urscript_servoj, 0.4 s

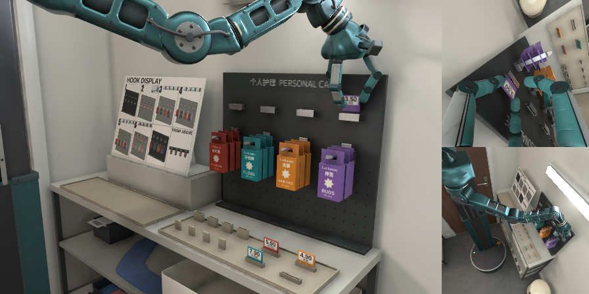R joints -56 60 58 -13 -70 -146, 463 560 360, 2 29 -96, -90 -42 -14, 42, tips 0 -30 153, 23 13 151, -27 16 153. Torso joints 840. Base. Camera 755 -255 427, -61 76 -21, 78 62 0
servoj([-0.9723, 1.0549, 1.0165, -0.2238, -1.2265, -2.5503])
rq_move(183)
set_thumb([0.000, -0.030, 0.153])
set_index([0.023, 0.013, 0.151])
set_middle([-0.027, 0.016, 0.153])
set_torso([0.840])
set_base([0.000, 0.000, 0.0000])

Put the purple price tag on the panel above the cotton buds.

servoj([-0.9822, 1.0496, 0.9954, -0.2337, -1.2024, -2.5349])
rq_move(208)
set_thumb([0.000, -0.027, 0.152])
set_middle([-0.023, 0.013, 0.151])
set_base([0.000, 0.000, -0.0003])
